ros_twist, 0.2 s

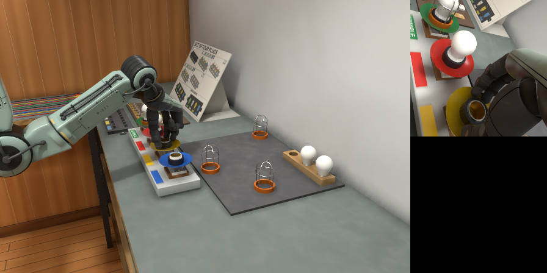R 456 218 91, 1 0 -100, 55 83 0, 47, tips 20 23 148, 31 89 150, 8 89 150, -13 48 80. Base. Camera 419 -762 512, 15 91 -39, 98 -17 -3

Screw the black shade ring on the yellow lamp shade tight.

twist: {linear: {x: 0.002, y: -0.005, z: 0.000}, angular: {x: 0.00, y: -0.01, z: 1.37}}
gripper: {position: 0.042}
thumb: {thumb_x: 0.003, thumb_y: 0.020, thumb_z: 0.000}
index: {index_x: 0.000, index_y: -0.022, index_z: 0.000}
middle: {middle_x: 0.000, middle_y: -0.019, middle_z: 0.000}
ring: {ring_x: 0.000, ring_y: 0.000, ring_z: 0.000}
cmd_vel: {linear: {x: 0.000, y: 0.000}, angular: {z: 0.00}}
